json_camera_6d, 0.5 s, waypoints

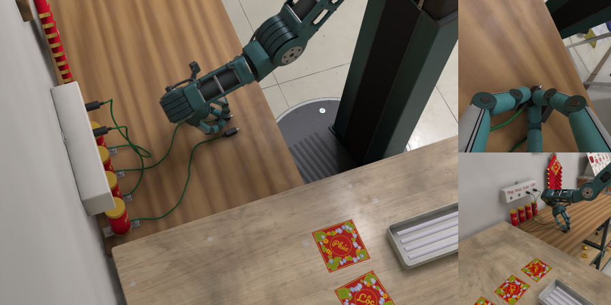R -19 -92 1696, 59 19 78, 64 47 -60, 8, tips 0 -15 152, 5 3 150, -13 8 152. Base. Camera 1479, 0 -47 -88
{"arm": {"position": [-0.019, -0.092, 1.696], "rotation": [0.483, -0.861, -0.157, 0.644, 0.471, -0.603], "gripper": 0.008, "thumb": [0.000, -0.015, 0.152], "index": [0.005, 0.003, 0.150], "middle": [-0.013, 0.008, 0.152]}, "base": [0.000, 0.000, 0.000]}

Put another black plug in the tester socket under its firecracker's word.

{"arm": {"position": [-0.025, -0.095, 1.684], "rotation": [0.478, -0.865, -0.151, 0.646, 0.463, -0.607], "gripper": 0.000, "thumb": [0.000, -0.004, 0.146], "index": [0.000, 0.000, 0.147], "middle": [0.000, -0.002, 0.144]}, "base": [0.000, 0.000, 0.000]}
